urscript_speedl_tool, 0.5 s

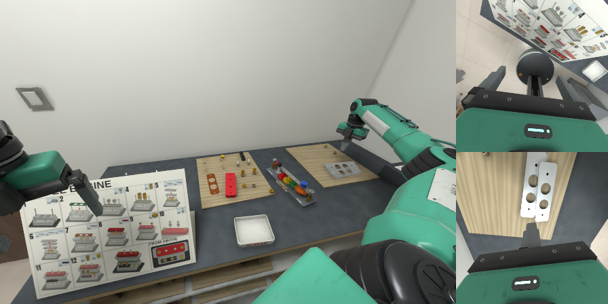R 585 405 655, 0 100 0, 47 0 -88, 0. L -296 243 148, 0 100 0, 85 0 53, 110. Base. Head -32 33. Camera 560, 0 55 84, 100 0 0

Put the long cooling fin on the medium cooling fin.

speedl(in_tool([0.034, 0.069, 0.075, 0.21, 0.03, 0.26]), a=5) # right
rq_move(106) # right
speedl(in_tool([0.000, 0.000, 0.000, 0.00, 0.00, 0.00]), a=5) # left
rq_move(0) # left
set_base([0.000, 0.000, 0.000])
set_head([0.00, 0.00])
